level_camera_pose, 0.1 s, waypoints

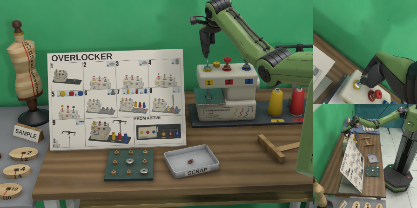R 160 593 1442, 0 100 0, -11 0 99, 1, tips 15 35 124, 16 57 125, 7 45 62, -10 43 56. Base. Camera 856, -1 48 87, 100 3 0
R540648610500600500489500599001t500500500i500500500m500500500r500500500 B500500500

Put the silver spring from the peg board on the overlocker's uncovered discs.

R542649610500600500490500599001t501507498i501493498m500499501
